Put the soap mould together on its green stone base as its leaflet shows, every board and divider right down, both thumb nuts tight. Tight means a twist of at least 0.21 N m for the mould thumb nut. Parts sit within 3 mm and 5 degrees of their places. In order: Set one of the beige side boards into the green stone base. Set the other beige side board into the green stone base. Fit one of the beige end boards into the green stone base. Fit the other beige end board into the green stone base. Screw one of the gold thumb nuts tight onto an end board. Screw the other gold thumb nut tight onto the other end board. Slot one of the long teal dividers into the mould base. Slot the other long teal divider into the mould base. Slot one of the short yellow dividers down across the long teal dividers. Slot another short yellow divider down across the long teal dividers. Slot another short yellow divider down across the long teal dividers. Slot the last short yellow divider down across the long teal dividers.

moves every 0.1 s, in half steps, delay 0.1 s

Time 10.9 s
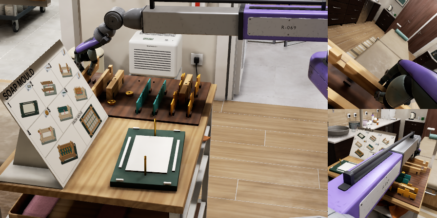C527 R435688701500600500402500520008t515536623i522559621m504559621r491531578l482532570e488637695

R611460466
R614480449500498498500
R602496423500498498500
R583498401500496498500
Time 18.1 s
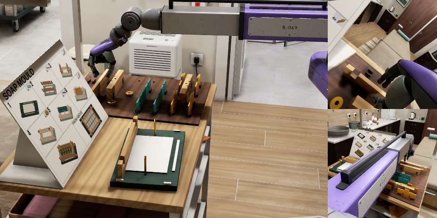C527 R447689693501600500402501519026t515527622i523568623m506568623r491531578l482532570e499638690

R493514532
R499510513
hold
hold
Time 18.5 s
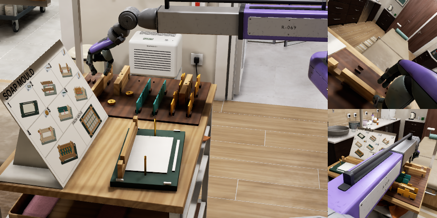C527 R445691700500600500402500520026t515527622i523568623m506568623r491531578l482532570e498640693

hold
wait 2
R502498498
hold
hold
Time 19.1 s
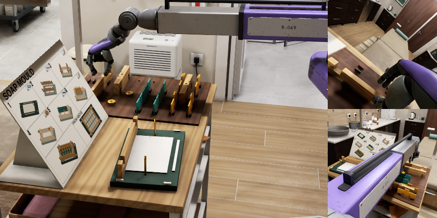C527 R445691699500600500402500520026t515527622i523568623m506568623r491531578l482532570e498640693

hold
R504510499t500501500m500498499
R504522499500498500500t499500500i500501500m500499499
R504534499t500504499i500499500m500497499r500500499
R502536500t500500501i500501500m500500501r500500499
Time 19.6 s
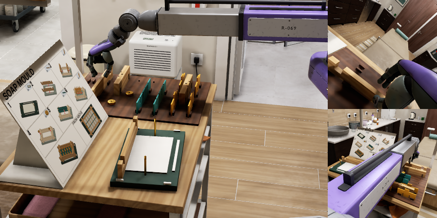C527 R445695699500600500402500519025t515528621i523569623m506566622r491531578l482532570e498643693

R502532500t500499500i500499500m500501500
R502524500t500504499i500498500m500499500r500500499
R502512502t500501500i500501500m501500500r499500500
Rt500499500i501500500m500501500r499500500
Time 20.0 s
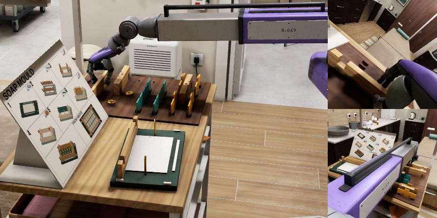C527 R445701699500600500402500519021t515530621i523567623m506566622r491531578l482532570e498648693

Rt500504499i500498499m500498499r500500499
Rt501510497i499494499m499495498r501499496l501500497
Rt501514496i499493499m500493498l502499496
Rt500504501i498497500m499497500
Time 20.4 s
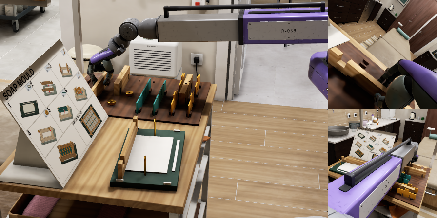C527 R445701699500600500402500519010t516537619i523563622m506562621r492531576l482531567e498648693

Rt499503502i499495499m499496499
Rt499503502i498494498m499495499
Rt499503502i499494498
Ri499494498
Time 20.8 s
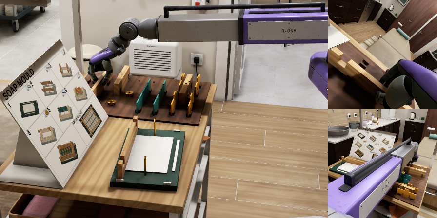C527 R445701699500600500402500519009t515536622i521560621m505560621r492530575l483531566e498648693

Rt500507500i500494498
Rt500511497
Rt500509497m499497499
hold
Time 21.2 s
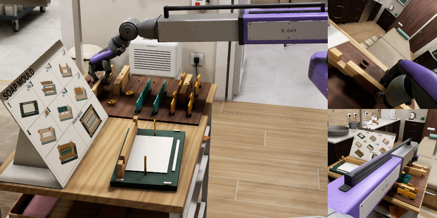C527 R445701699500600500402500519008t514536624i522558621m504559621r492530575l483531566e498648693

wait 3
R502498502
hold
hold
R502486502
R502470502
